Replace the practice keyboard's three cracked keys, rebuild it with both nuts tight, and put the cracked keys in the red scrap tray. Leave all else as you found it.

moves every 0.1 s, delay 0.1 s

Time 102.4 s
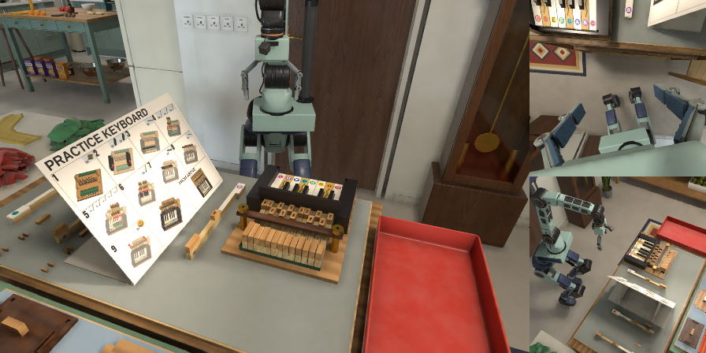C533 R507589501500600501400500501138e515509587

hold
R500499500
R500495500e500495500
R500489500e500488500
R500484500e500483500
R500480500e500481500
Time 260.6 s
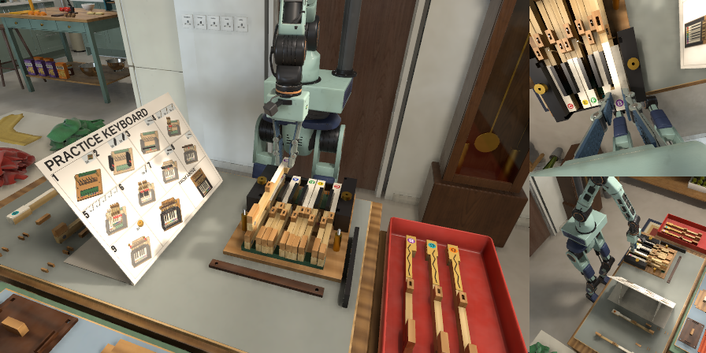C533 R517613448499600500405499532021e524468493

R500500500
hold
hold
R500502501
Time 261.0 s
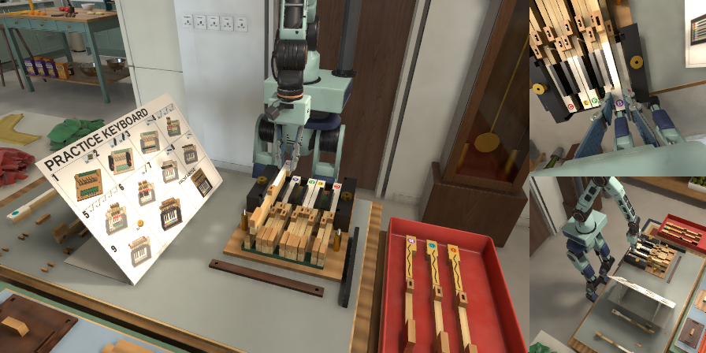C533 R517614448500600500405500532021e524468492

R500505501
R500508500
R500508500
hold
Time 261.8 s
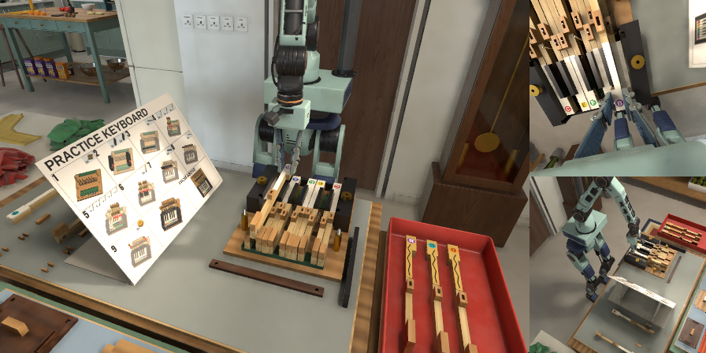C533 R517617449500600500405500532021e524470489

R499505500
R500505500
R500505500
R500505500500500501500
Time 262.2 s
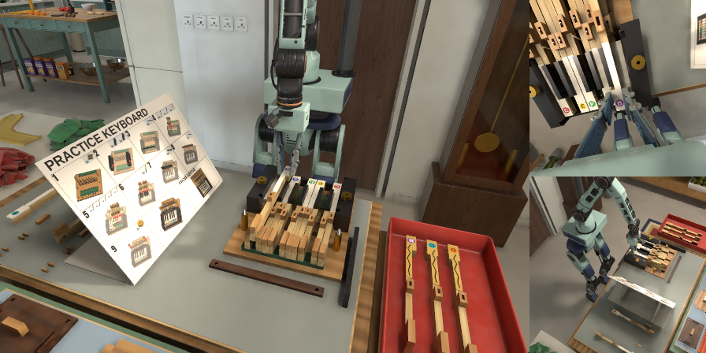C533 R517619449500600500405500532021e523471488

R500505500
R500505500
R500505500
R500505500
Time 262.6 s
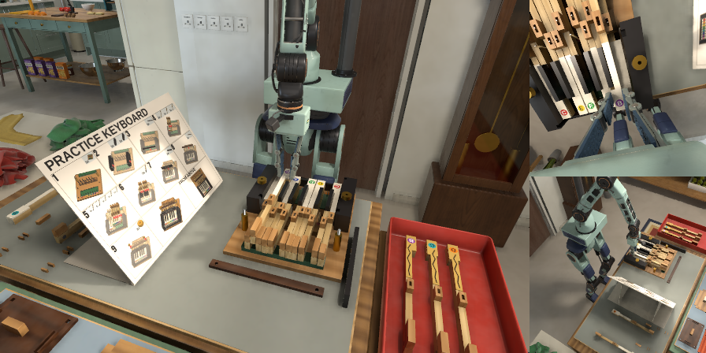C533 R517622449499600500405499532021e524473485

R500505500
R500505500
R500505500
R500505500
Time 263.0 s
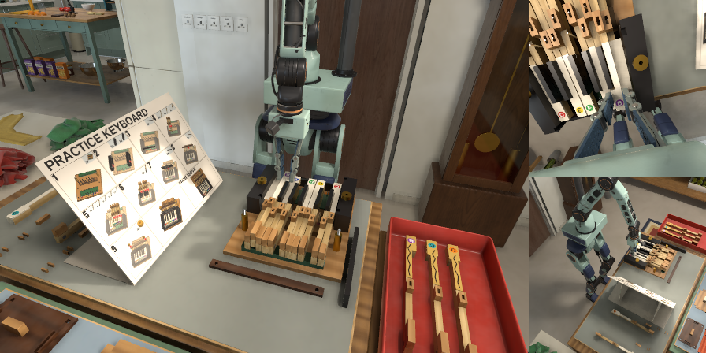C533 R517624449499600500405499532021e523474483

R500505500
R500505500
R500504500
hold
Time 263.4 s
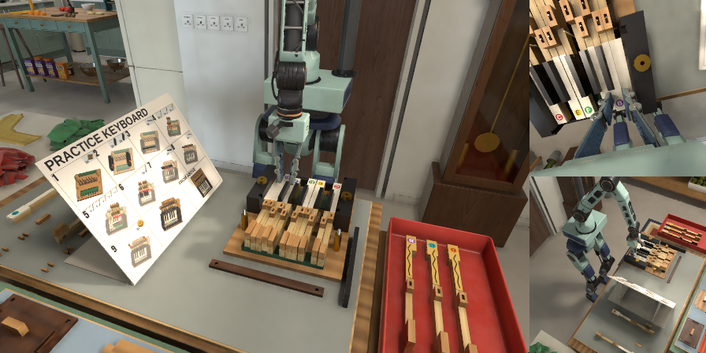C533 R517626448499600500405499532021e523475482

hold
hold
R500502500501500499515
R500502500501500499508
R500501500
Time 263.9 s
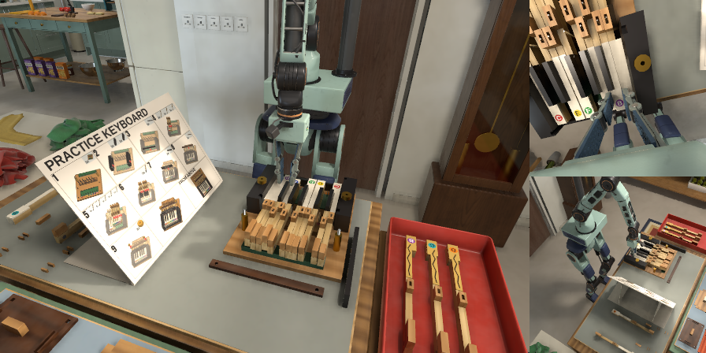C533 R517627449500600499405500532025e523475481

hold
hold
hold
R500490500
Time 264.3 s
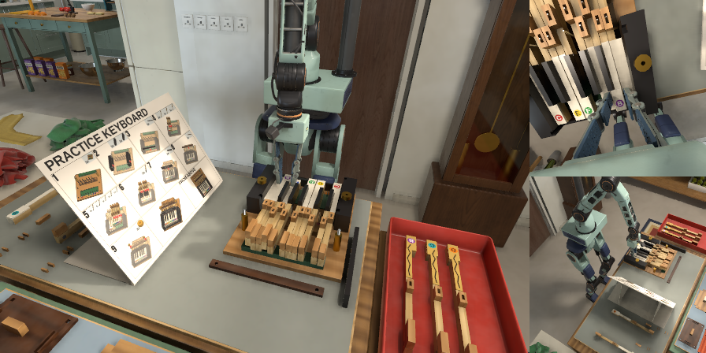C533 R517627448500600500405500532029e523475481

R500478500
R500469500
R500466501
R499468500
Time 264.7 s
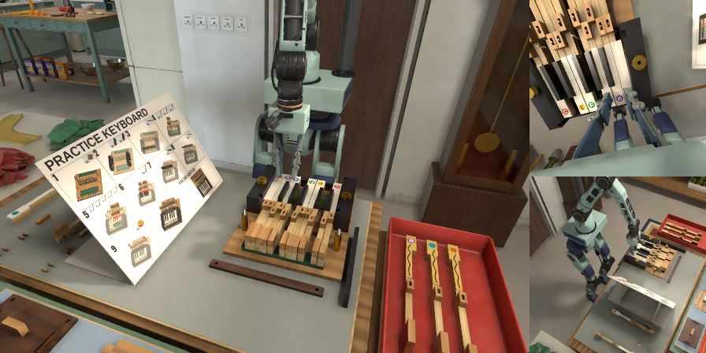C533 R517616448500600500405500532029e524468492

R499474500
R500486500
R500496500
hold
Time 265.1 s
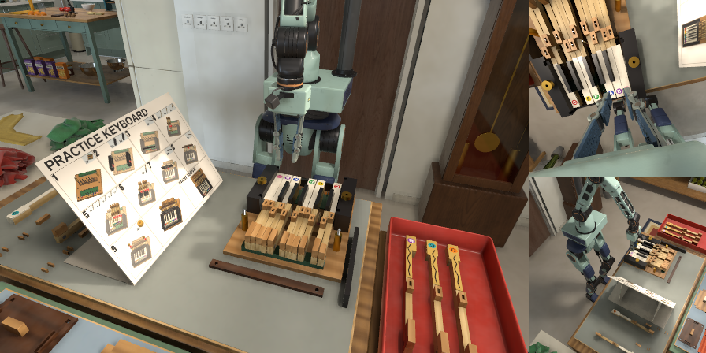C533 R517607449500600500405500532029e525465498

hold
R500500500
hold
R501500499 B500499500
R502500499 B500498500
R503500499 B500497500
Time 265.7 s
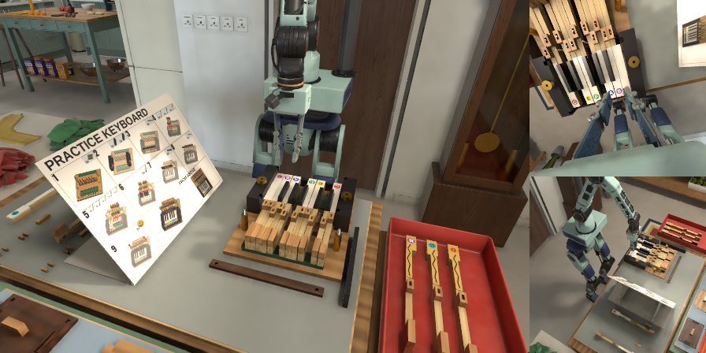C533 R517607448500600500405500532029e525465498

R504500499 B500497500
R504500499 B500496500
R505500499 B500495500
R505500498 B500494500
